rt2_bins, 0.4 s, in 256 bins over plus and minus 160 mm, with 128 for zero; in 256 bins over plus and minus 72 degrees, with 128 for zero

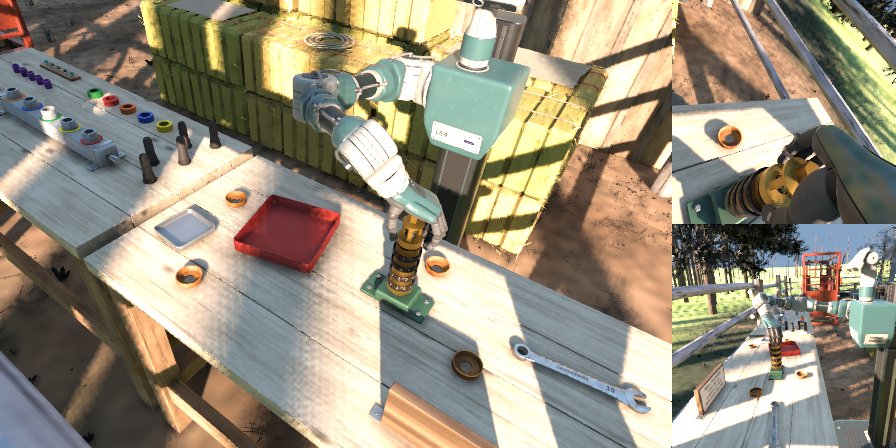R 520 95 183, 0 0 -100, -60 80 -1, 47, tips 16 15 125, 22 77 126, 4 78 126, -12 72 122, -27 74 109. Base. Camera 1125 300 731, -65 -40 -65, -56 83 5

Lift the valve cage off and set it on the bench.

0 128 129 128 128 128 50 123 128 128 128 128 128 128 128 128 128 128 134 128 128 134 128 128 128 128
